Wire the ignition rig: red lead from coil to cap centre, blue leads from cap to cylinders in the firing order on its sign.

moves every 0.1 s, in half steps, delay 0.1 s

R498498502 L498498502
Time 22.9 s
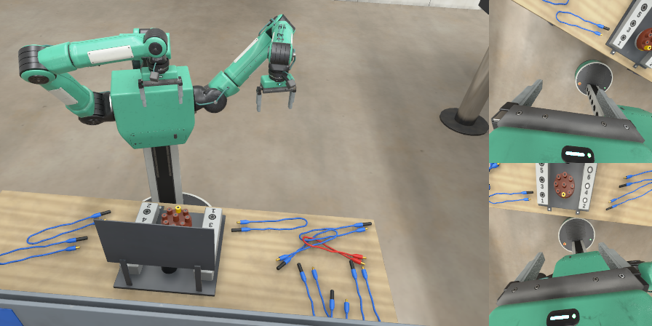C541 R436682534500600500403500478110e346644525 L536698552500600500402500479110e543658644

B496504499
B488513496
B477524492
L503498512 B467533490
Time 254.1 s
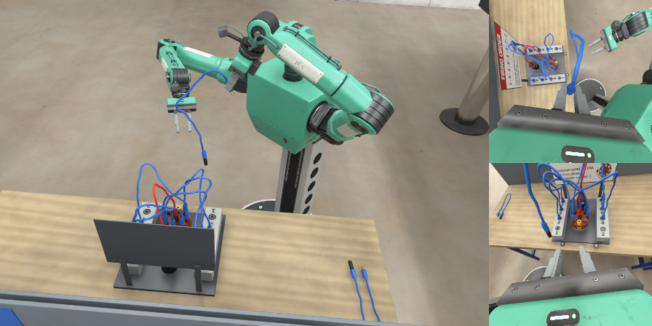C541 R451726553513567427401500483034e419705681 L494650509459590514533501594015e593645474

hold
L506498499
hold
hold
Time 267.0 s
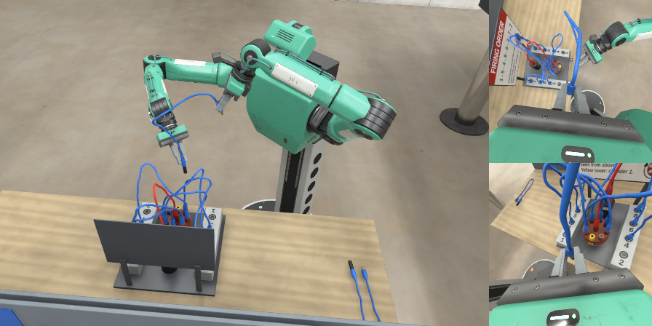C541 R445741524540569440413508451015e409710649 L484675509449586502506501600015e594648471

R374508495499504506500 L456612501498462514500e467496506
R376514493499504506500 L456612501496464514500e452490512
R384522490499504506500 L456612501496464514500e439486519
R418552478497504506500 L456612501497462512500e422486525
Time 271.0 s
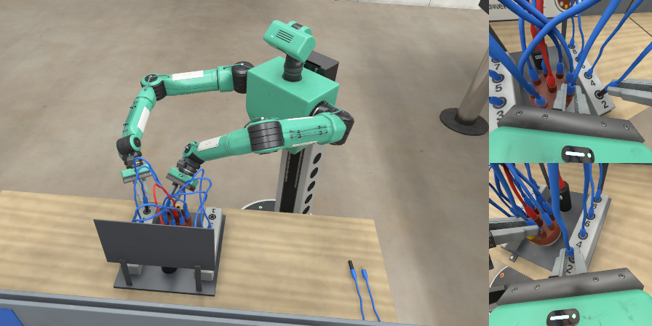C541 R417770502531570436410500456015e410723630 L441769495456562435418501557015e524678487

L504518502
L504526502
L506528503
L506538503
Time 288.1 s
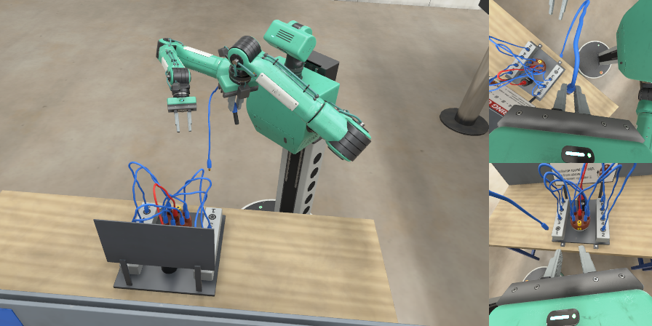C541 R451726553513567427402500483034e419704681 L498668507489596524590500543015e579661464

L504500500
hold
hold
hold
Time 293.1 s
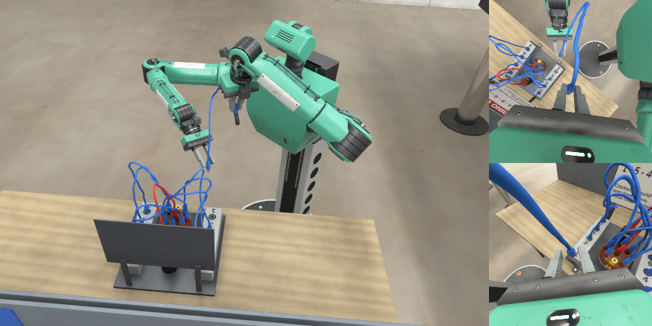C541 R476742524546557432424486436016e409712644 L499668507489596524590500543015e580661463

R502498502
hold
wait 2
R485510494502508500500 L500520502502488502500
R462524483506516501500 L498546504505474505500e524518485
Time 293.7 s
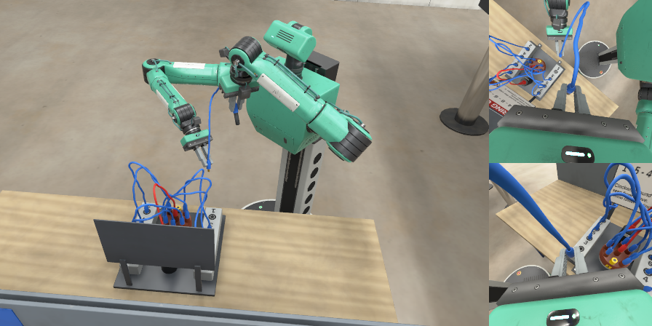C541 R475743524545558432423487438015e409712644 L498670507488596524589500546015e580662463

R437538474512524499500 L494574503507460505500e539528478
R421550466516530500500 L492594503509448507500e545536475
R412556463516532498500 L489606505511442509500e547542475
R414554461514532498500 L489606505509440511500e545538479
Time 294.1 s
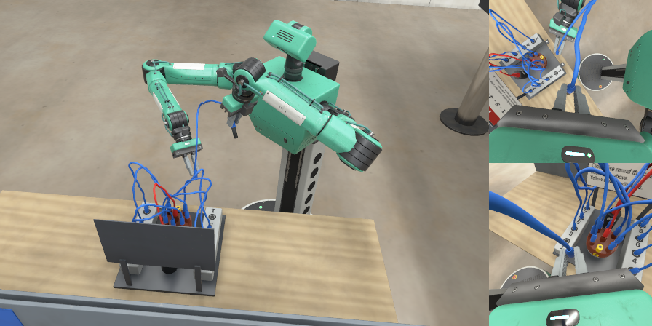C541 R461751518534563430413492451015e409712643 L497686508477594524572500570015e587666459

R429548453514530498500 L490606503507440511500e538532484
R450538446512526497500 L490606503507440513500e530528487
R477528437508520497500 L490606501505442513500e521522490
R496518435504514498500 L490604499503440512500
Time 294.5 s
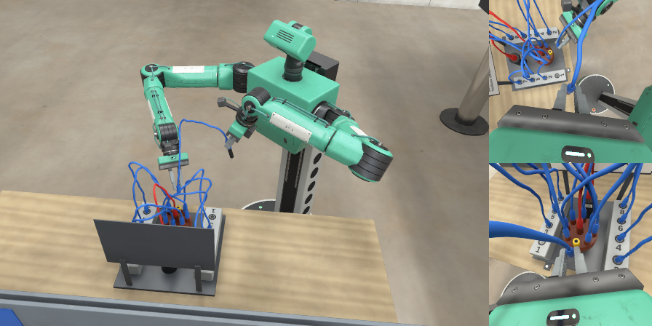C541 R447762506521570431405499470015e409714632 L494712508459590513531500595015e597674455

R508508449 L490604497500440514500
R510502467500504500500 L490606497500440514500
R508498485 L490606499498440514500
R502498496 L490604499496440514500
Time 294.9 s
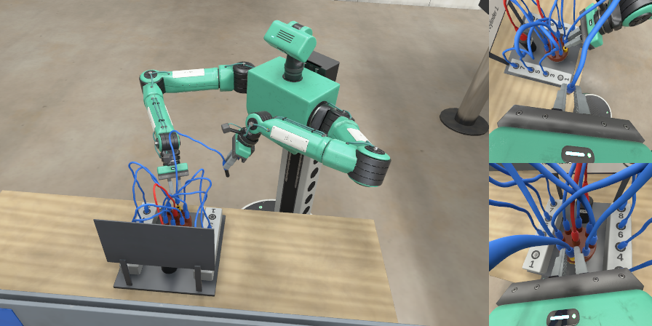C541 R448763497519570431404500473015e410715623 L492735508449586494489500599015e593677454

L492604497496440514500e417528500
L492604497496440514500
L489600491494442513500
L486596484492446513500
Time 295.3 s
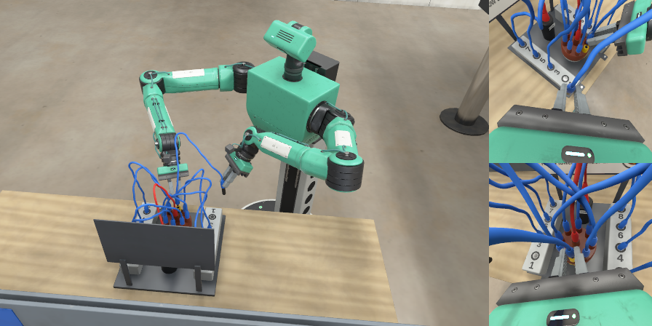C541 R448763497519570431404500473015e410715623 L490754507448581473453500588015e579682454

L475578471493456509500e420558511
L466558462495468505500e446542510
L468534464498480504500
L477516471498490504500
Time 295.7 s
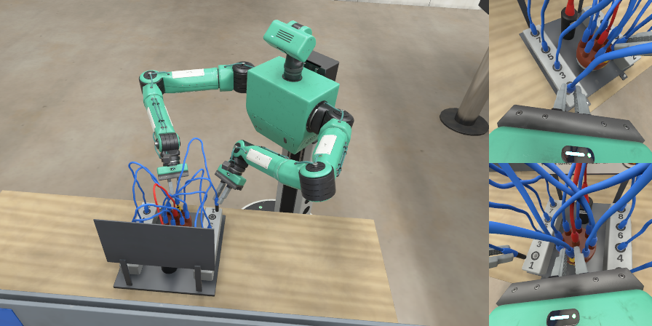C541 R448763497519570431404500473015e410715623 L484770501454577455430500571015e562694456

L490504485
L497500494
hold
hold
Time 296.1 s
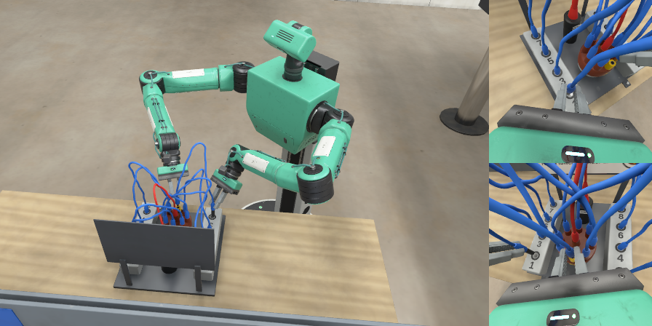C541 R448763497519570431404500473015e410715623 L481771497454576454428500570015e561696456

hold
hold
hold
L500496502
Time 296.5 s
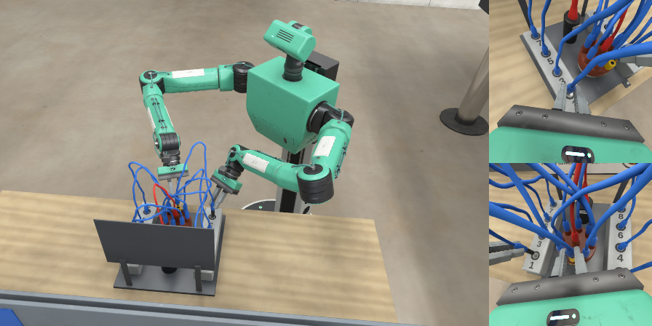C541 R448763497519570431404500473015e410715623 L481771497454576454428500570015e561696456

hold
hold
L502498502
hold
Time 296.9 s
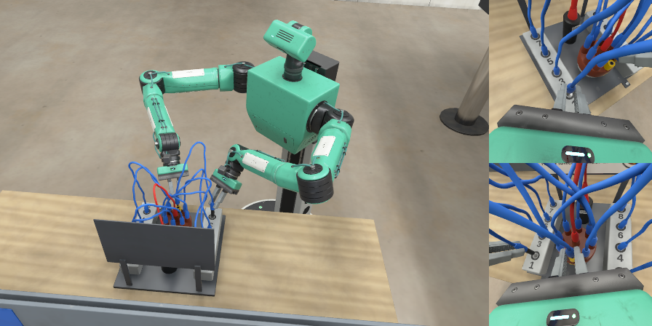C541 R448763497519570431404500473015e410715623 L481771498454576454428500570015e561696456

L502500502
R504506502 L501508508498500500500
R503514504500500502500 L501518512
R502514502 L499516508498498500500
R502510498 L498512502
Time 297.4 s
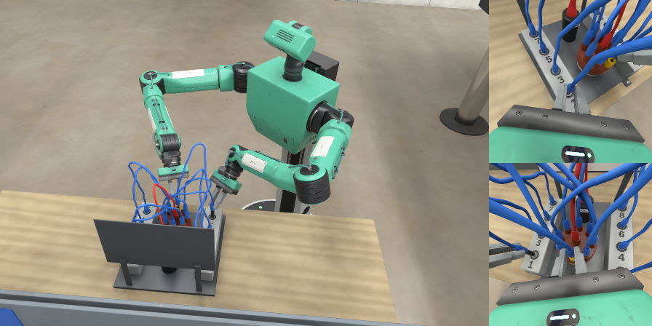C541 R448766498518570431404499473015e410716623 L481774499455576453428501570015e558698457

R504510498 L500510500
R504510500 L502510500
R502508502 L504506502
hold
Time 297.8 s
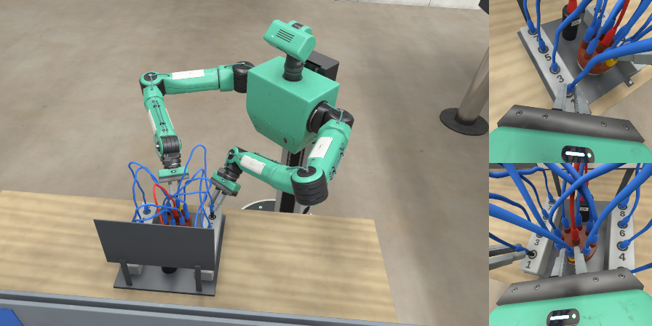C541 R448767497518570431404499473015e410717623 L481776499455575452428501569015e557700457

R502504500
R502504500502500500500
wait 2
R502510500 L502506500
R504518500 L502514500e498504500
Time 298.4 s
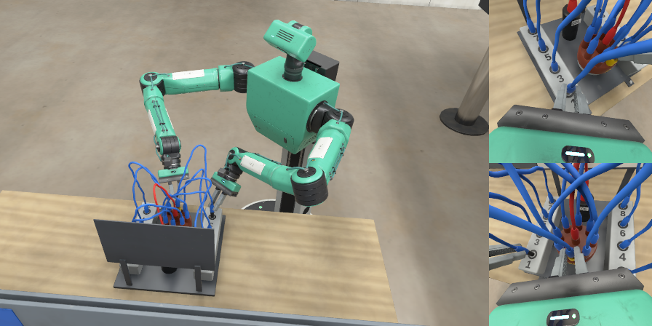C541 R448767497518570431404499473015e410717623 L481776499455575452428501569015e557700457

R504528500 L502522500
R504530502 L500528500
R502540502 L502536500
R502546500 L500544500
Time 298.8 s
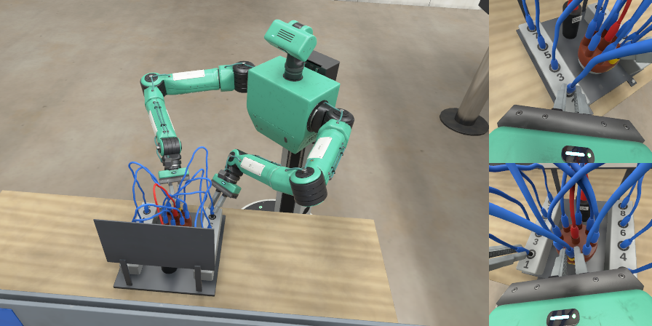C541 R448769498518568429404498473015e410719623 L481779499454574451428501569015e556702457

R504542498 L502548500
R504540498 L502552500
R504540497e502504484 L502560502e492528499
R505538495 L502562502e494526501
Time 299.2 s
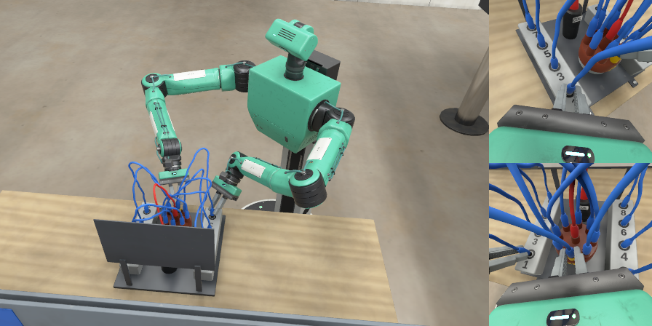C541 R448770497518568429404498473015e410720623 L481782499453572450427500569015e556705457

R504524498 L502546502
R502510500 L500538500
R502504500 L498536498
R504500500 L498534498
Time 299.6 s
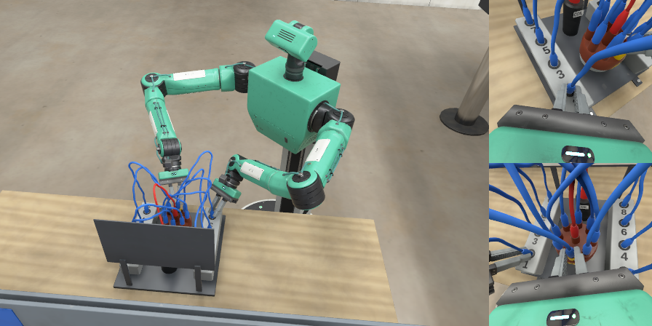C541 R448770497518570431404498473015e410719622 L480785499453573450427501569015e555706458

L500520498
L502504500
L504498502
L504494502
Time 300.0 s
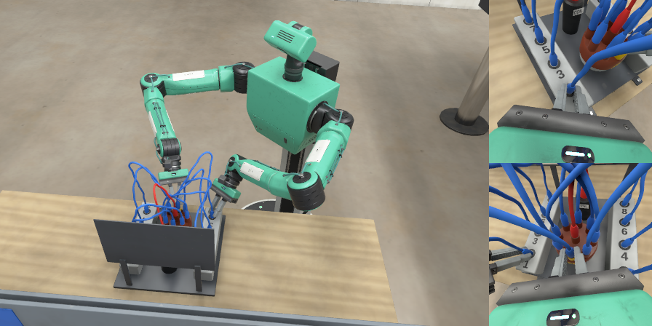C541 R448770497519570431404499473015e410719622 L480785499454575452428501569015e556706457

L502492502
hold
hold
R502500502502500500510 L502492502500500500510
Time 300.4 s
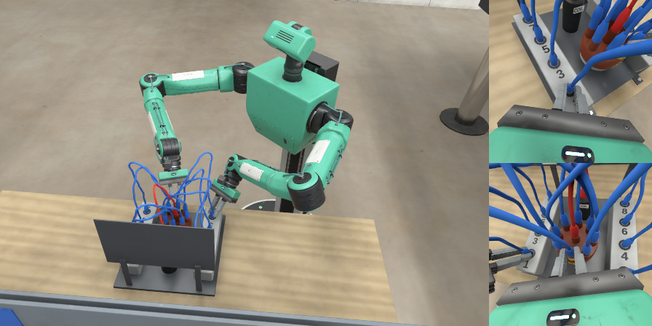C541 R448770497519570431404499473015e410718622 L480785499455576453428501569015e556706457

R502500502502500500507 L502492502500500500507
hold
L504502502
R501494506 L507498505e496494503
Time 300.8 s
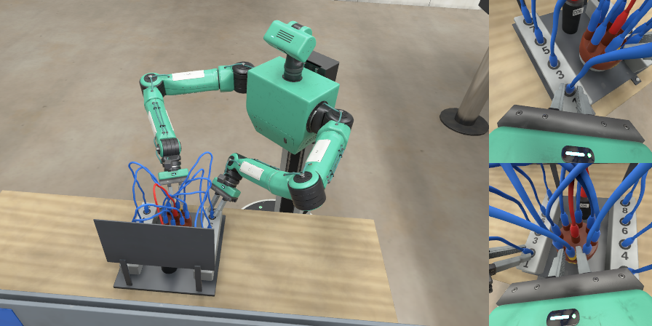C541 R448770497519571432404499473022e410718622 L480783499455576453428501569022e556705457

R498484516 L513486512
R492474533 L523472525
R487466555 L536464539
R483464573500498500518 L545460548e491482507
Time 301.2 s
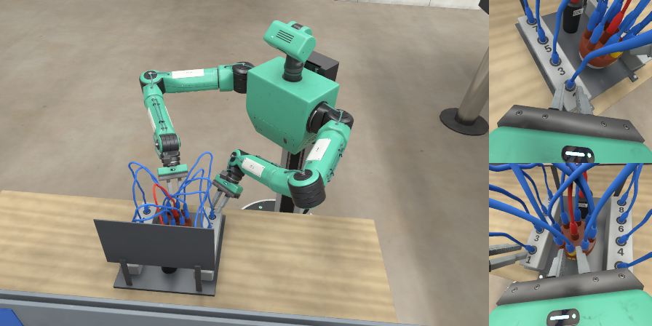C541 R447766502518571432404499473022e409717626 L484780502455576453428500569022e556703457

R478464582 L550462554e487482507
R476456580 L552466557500502502518e482488512
R482444568 L556472557e478492512
R488452553500500498500 L550476550
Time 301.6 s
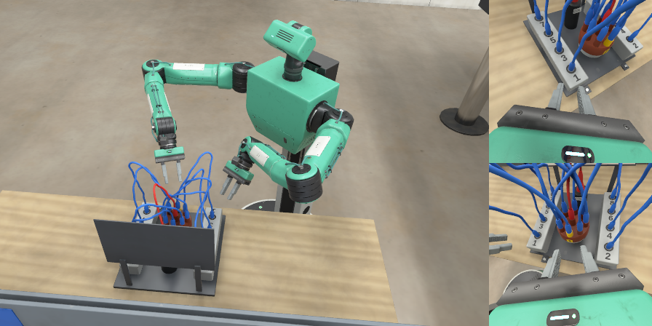C541 R442758519519571432404499473040e409713643 L494772513454575453428500570039e554699459

R491484541 L539480541
R493510527 L525490525
R499510512 L513496512
R502502502
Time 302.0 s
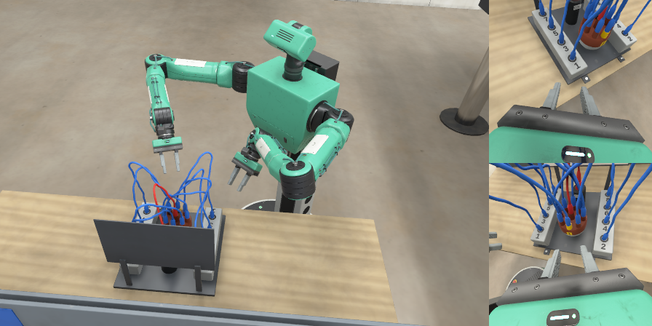C541 R440755526520570432404500472040e410712654 L501769521454575453428500570040e548699461

hold
hold
hold
hold
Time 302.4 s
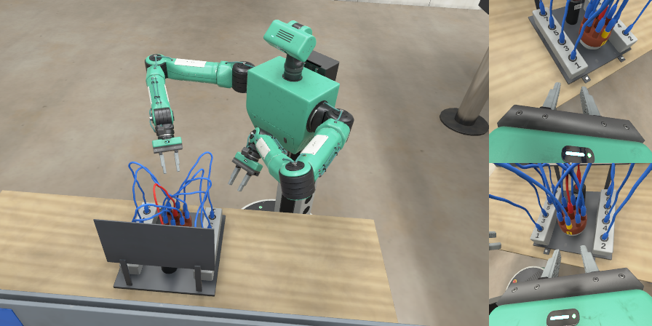C541 R440755526520570432404500472040e410712654 L501769521454575453428500570040e548699461

hold
hold
hold
hold
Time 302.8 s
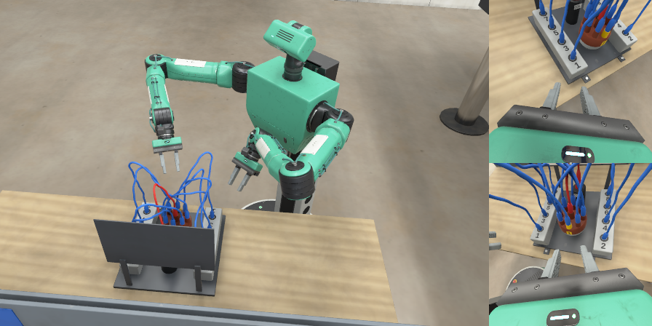C541 R440755526520570432404500473040e410712654 L501769521454575453428500570040e548699462

hold
hold
hold
hold
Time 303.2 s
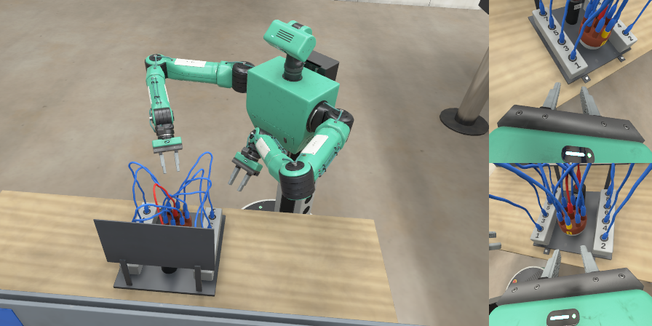C541 R440755526520570432404500473040e410712654 L501769521454575453428500570040e548699462

done
